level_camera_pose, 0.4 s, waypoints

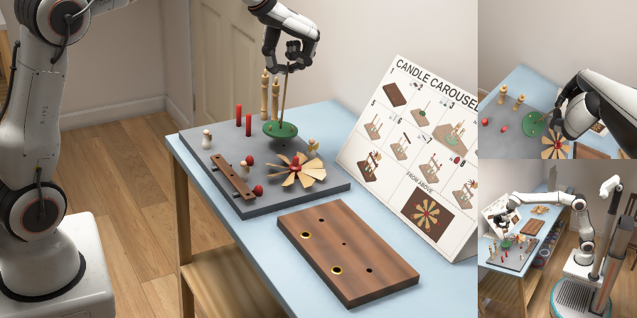R 121 567 1296, 0 100 0, 94 0 34, 0, tips 24 54 154, 26 76 157, 10 63 90, -14 59 81, -31 59 73. Base. Camera 1609, 0 53 85, 100 0 0
R530642574500600500594500534000t500500500i500500500m500500500r500500500l500500500 B500500500

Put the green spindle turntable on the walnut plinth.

R530641574500600500594500534001t500503499i500496498m500500499r499501499l501500500
